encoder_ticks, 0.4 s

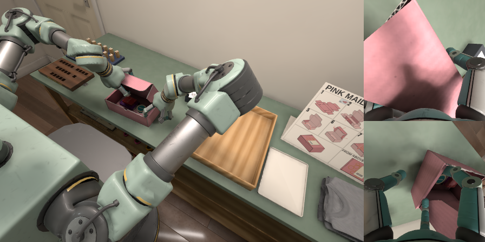R joints 120 19 -138 107 -56 31 138, 473 -24 70, 3 43 -90, 5 90 43, 88, tips 0 -50 146, 49 20 147, -43 28 146. L joints 105 37 -95 131 -138 104 59, 463 131 141, 44 -2 -90, 89 -5 44, 53, tips 0 56 146, 21 -12 143, -20 -12 142. Torso joints 270. Base. Camera 75 -343 680, 54 25 -80, 50 -86 7
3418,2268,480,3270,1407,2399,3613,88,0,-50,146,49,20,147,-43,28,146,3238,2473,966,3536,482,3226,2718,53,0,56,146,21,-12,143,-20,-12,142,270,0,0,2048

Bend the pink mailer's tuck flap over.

3407,2257,473,3256,1410,2414,3614,85,0,-51,146,46,19,146,-49,12,147,3199,2461,877,3669,244,3264,2864,12,0,21,141,13,-8,141,-13,-8,140,270,0,0,2048
